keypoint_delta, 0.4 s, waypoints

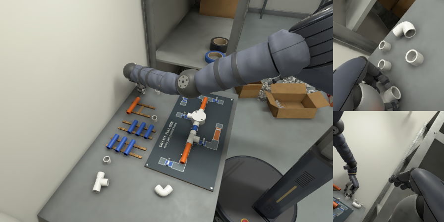R 465 549 736, -86 50 11, -50 -86 6, 96, tips 15 -12 123, 21 106 124, 4 106 125, -13 107 122, -28 104 102. L -137 675 780, -19 98 8, -39 0 -92, 10, tips 15 -28 124, 16 -63 126, 7 -44 66, -10 -40 58, -21 -40 53. Camera 700, -1 73 68, 100 1 0

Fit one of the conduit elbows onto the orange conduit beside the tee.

R500500500500500500500500500t500500500i500500500m500500500r500500500l500500500 L512438475503501503491500486t501484495i502516495m500500498r500499499l500499498
